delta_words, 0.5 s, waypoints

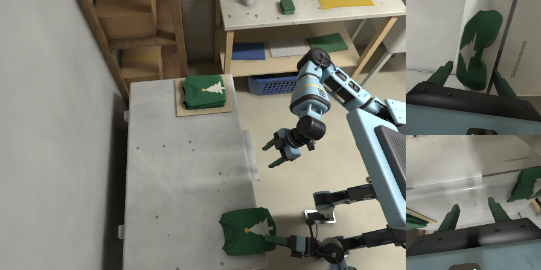R 229 983 433, -53 84 -12, 20 -2 -98, 65. L 216 1078 145, -94 26 20, 27 96 3, 90. Base. Camera 1940, -2 88 48, 100 3 0

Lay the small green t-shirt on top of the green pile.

R right 2 down 23 near 45 tipaway 13 ccw 20 tipleft 12 open 4 L right 2 down 1 near 10 tipaway 1 cw 4
